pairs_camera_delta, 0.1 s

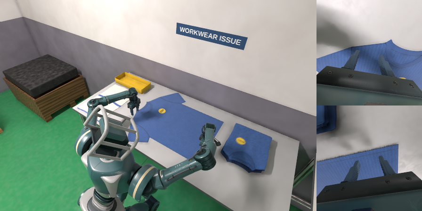R 320 298 1271, 0 75 66, -58 54 -61, 56. L -198 54 1545, -1 75 66, 58 -53 62, 56. Base. Camera 1923, 0 -75 -66

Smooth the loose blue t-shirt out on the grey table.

R: position x=+0 y=+4 z=+3 | L: position x=+1 y=+4 z=+3
